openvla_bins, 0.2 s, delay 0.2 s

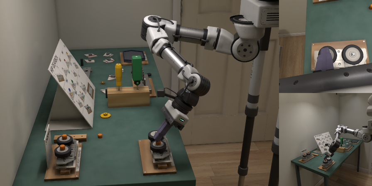R 62 149 1319, -58 79 20, -23 -40 89, 0. Base. Camera 781, -1 -91 -41

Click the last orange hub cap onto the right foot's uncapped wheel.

110 117 141 127 131 133 72 128 128 128
